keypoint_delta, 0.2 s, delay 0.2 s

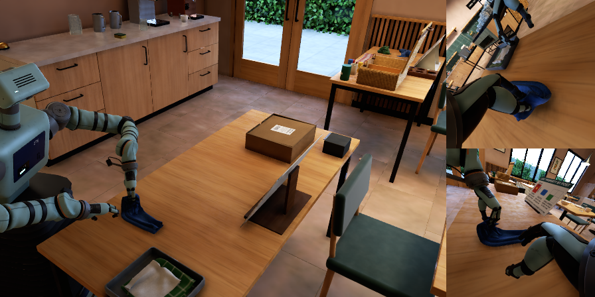R -404 861 991, -6 86 50, 96 -8 25, 54, tips 8 6 104, 17 76 105, 4 70 105. L -349 907 1151, -1 100 3, -35 -4 94, 1, tips 14 -30 106, 18 -44 106, 5 -44 106. Base. Camera 968, 1 50 87, 100 -2 0

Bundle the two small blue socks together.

R500500500504500501496500499t500499499m500500500 L514493473485493526484497536t504460477i497526485m499514492 B500500500
